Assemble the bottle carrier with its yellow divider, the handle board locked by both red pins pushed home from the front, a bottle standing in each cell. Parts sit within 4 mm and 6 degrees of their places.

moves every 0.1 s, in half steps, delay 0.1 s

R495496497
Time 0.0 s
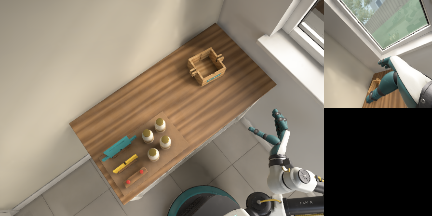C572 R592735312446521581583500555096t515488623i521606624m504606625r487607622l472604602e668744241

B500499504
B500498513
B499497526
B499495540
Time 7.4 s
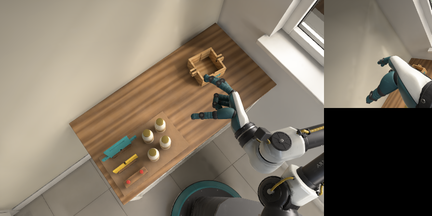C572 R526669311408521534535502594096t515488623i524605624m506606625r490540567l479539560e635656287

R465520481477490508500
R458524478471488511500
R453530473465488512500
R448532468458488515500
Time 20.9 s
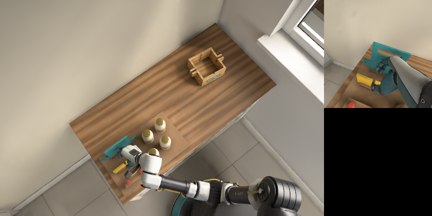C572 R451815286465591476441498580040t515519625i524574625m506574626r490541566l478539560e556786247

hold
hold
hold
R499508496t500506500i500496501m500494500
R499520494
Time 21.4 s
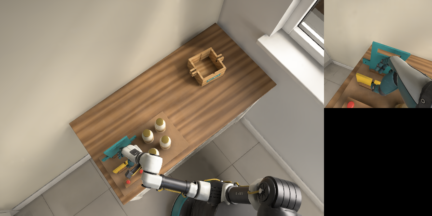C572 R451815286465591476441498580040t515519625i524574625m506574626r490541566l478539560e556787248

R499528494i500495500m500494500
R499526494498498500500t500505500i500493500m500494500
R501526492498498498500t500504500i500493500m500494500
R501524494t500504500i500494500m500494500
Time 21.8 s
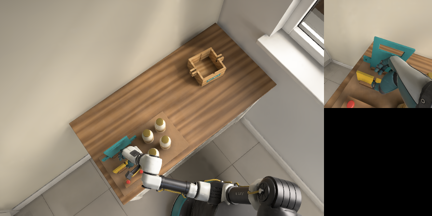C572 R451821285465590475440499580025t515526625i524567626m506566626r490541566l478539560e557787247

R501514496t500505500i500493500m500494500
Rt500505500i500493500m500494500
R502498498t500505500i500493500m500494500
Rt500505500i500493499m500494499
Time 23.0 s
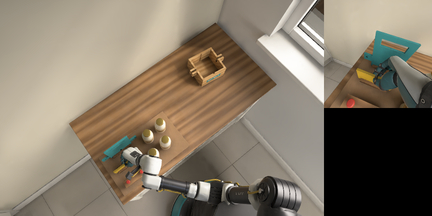C572 R451824285466591475440499580000t516538624i524553625m506554625r490541563l479539557e557787247

Rt501517494i497490496m500491496r500500497
Rt501518493l502498502
hold
hold
Rl501498502
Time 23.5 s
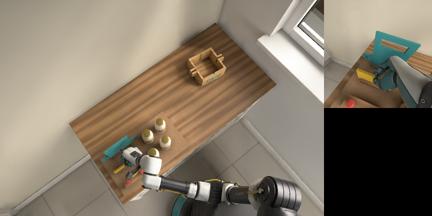C572 R451824285466591475440499580001t516537624i523553625m507553625r490540561l481536558e557787247

Rl501498502
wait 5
R502474498
R504448499
R514432512500504500500
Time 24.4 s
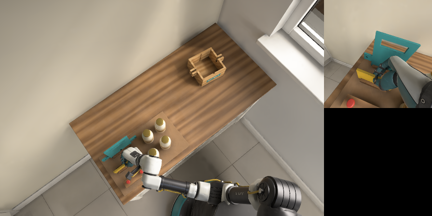C572 R451823285466591475440499580001t516537624i523553625m507553625r490540560l481535558e557787247

R529428530498508498500
R548420545498514498500
R559412553495518497500
R568412556495520497500
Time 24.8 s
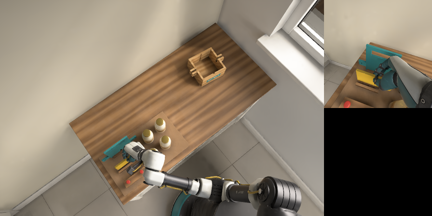C572 R458806292465591477446501584000t515538624i523553625m507553625r490540560l481535558e559787254

R570414558495522497500
R573418565495526497500
R574426569493528497500
R573438578493532495500
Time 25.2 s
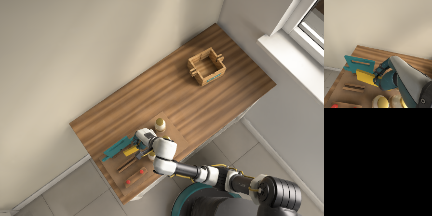C572 R472790305463590479461505592000t515538624i523553625m507553625r490540560l481535558e566786270

R571446588493536495500
R566456595495538493500
R564466597496540490500
R562480596498540490500
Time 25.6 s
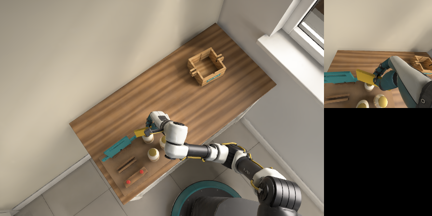C572 R486780324462591485486510598000t515538624i523553625m507553625r490540560l481535558e576776294

R559488590500538490500
R548496571500528490500
R534498551501520492500
R516500526499512496500
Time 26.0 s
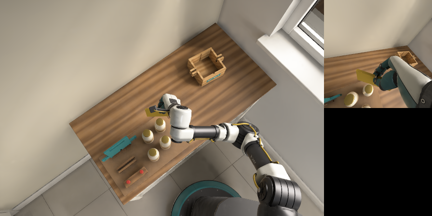C572 R497779341465593493509511599000t515538624i523553625m507553625r490540560l481535558e583767306

R505498507500504498500
hold
hold
R499496496502500500500
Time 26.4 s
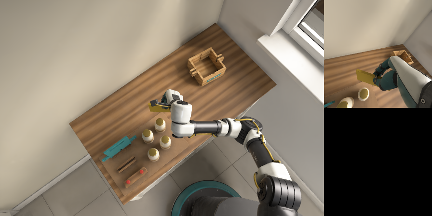C572 R499779345466594494514511598000t515538624i523553625m507553625r490540560l481535558e585764309

hold
hold
hold
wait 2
R497498496
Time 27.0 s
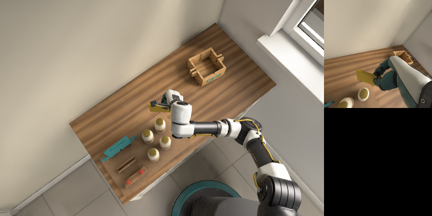C572 R499779345466594495514510599000t515538624i523553625m507553625r490540560l481535558e585764308

hold
hold
hold
B498498500
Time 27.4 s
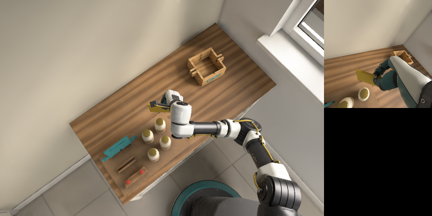C572 R499779344466594495514510599000t515538624i523553625m507553625r490540560l481535558e584765308

B492493500
B485486499
B480482498
B479481498
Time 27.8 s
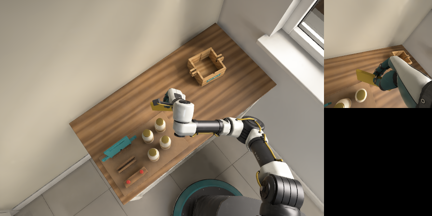C572 R505779348467594495514510598000t515538624i523553625m507553625r490540560l481535558e592764312

B483484499
B489489499
hold
hold
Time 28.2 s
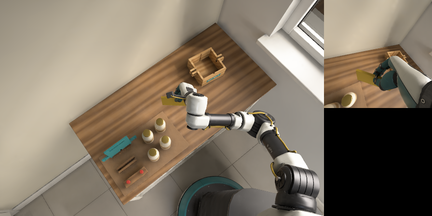C572 R514779353466594495514511598000t515538624i523553625m507553625r490540560l481535558e597765315

hold
hold
R505498503
hold
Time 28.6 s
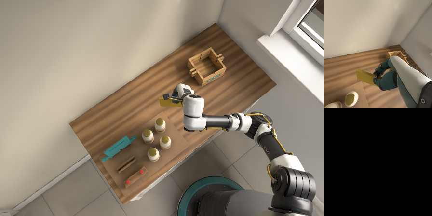C572 R511779351467594495514510598000t515538624i523553625m507553625r490540560l481535558e597765315

hold
hold
hold
hold
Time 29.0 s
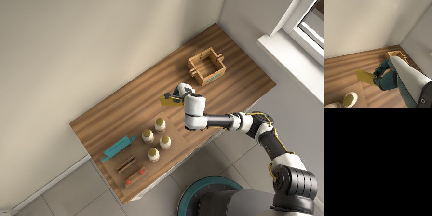C572 R512779352466594495514510598000t515538624i523553625m507553625r490540560l481535558e597765315

R511502519502510498500
R527508544506520497500
R545514570507532495500
R556516586509540494500
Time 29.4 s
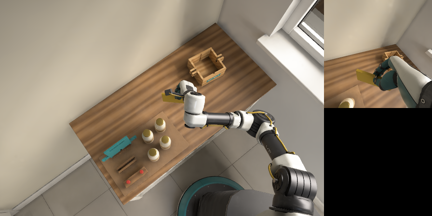C572 R517781360468595502527507596000t515538624i523553625m507553625r490540560l481535558e600762317

R564518595509544494500
R566518597510546496500
R568518597512544496500
R568518597512544498500
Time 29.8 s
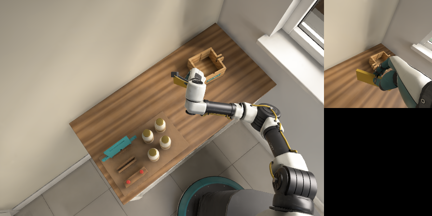C572 R529785379473595515552501585000t515538624i523553625m507553625r490540560l481535558e602758321

R570520594510542500500
R573520594511542502500
R575522591511542502500
R575526587511540504500
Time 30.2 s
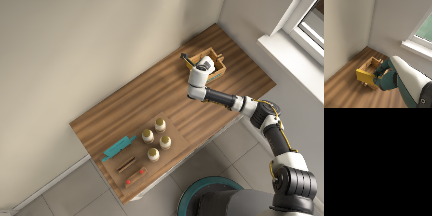C572 R543790400479593529575496566000t515538624i523553625m507553625r490540560l481535558e601755323

R569530578509534505500
R561530563507526505500
R541534540505518503500
R523536517505510503500
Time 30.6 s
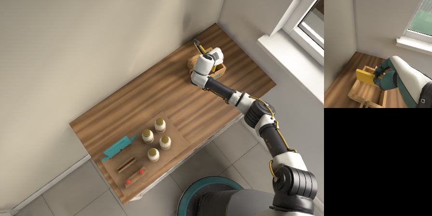C572 R557797416484591537588496547000t515538624i523553625m507553625r490540560l481535558e596754323

R507524503
hold
hold
hold
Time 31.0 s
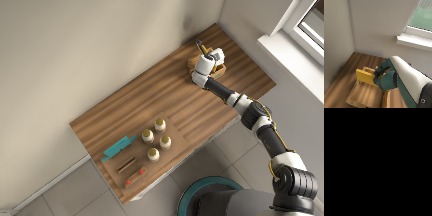C572 R559801418484591539590497544000t515538624i523553625m507553625r490540560l481535558e593756322

hold
hold
hold
R503494495
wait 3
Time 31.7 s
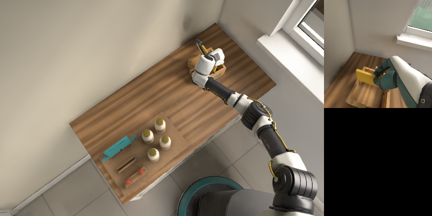C572 R559801418484591539590497544000t515538624i523553625m507553625r490540560l481535558e593756322

R502508498500500498500
R501520496
R501526496500500498500
R501518496
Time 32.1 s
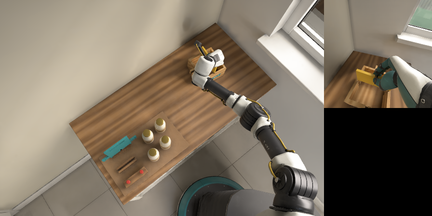C572 R559804418485591539589496544000t515538624i523553625m507553625r490540560l481535558e591757321

R501510496
hold
hold
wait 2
R501522496
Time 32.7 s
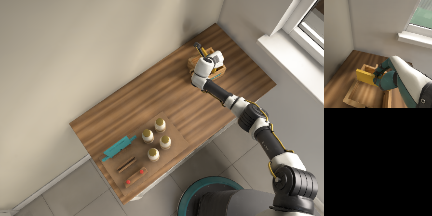C572 R559807418485591539589496544000t515538624i523553625m507553625r490540560l481535558e590758320

R502550498
R499570496
R499564496
R501548496
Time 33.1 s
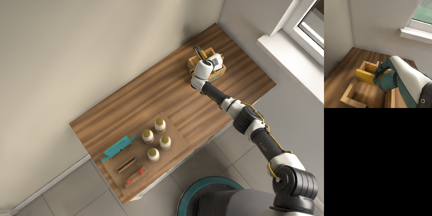C572 R559818418485591539589496544000t515538624i523553625m507553625r490540560l481535558e580760317

R501528494
R501508494
hold
hold
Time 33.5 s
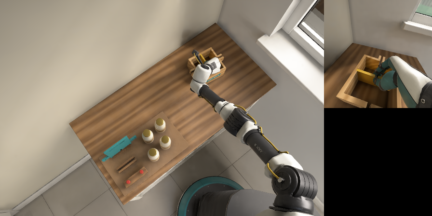C572 R559824418485591539589496544000t515538624i523553625m507553625r490540560l481535558e575758316

hold
hold
R503494493
R505494491
hold
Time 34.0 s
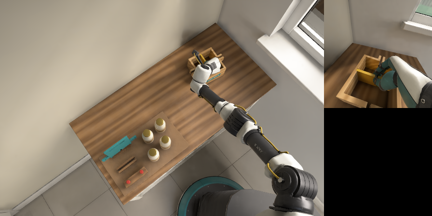C572 R559824418485591539589496544000t515538624i523553625m507553625r490540560l481535558e575759316

hold
hold
R492494489
R485494482
R478494477
